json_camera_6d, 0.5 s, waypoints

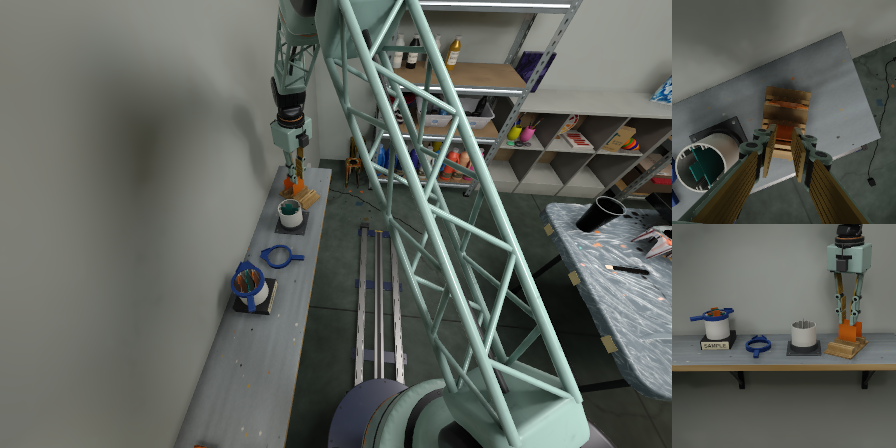R -158 -196 1028, -4 60 80, 60 -63 50, 25. Camera 802, 0 -62 -78
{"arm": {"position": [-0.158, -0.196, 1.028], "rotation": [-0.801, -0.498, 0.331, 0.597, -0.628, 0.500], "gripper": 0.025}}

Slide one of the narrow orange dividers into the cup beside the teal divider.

{"arm": {"position": [-0.158, -0.251, 0.939], "rotation": [-0.556, -0.679, 0.480, 0.830, -0.428, 0.356], "gripper": 0.017}}
